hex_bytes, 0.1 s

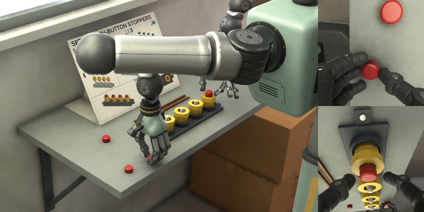R 208 857 1652, -26 88 -39, 77 -6 -64, 38, tips 0 -31 145, 23 93 136, 0 25 147, -23 92 137. L 5 914 1321, 4 100 -4, -74 6 67, 21, tips 0 18 144, 23 -13 146, 0 -20 147, -23 -13 145. Base. Camera 942, 1 49 87, 100 -3 0

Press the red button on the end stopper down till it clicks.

7E97D57F37F58EB817B148008008008008157F280080080080080C7FA7C4805747800800800F488008008008008008008008117F780080D802800800800
